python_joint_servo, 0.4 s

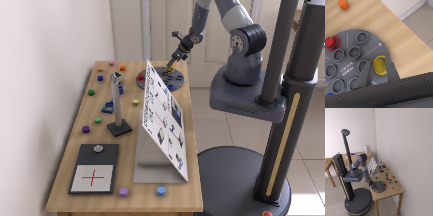R joints 36 55 112 129 25 19, 456 -195 51, 58 -1 -82, -2 -100 -1, 28. Torso joints 518. Base. Camera -48 1255 898, 28 -75 -60, -94 -35 0
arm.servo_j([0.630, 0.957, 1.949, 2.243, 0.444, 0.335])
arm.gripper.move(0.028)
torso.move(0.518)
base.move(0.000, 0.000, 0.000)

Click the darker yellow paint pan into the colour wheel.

arm.servo_j([0.619, 1.031, 1.912, 2.314, 0.467, 0.267])
arm.gripper.move(0.000)
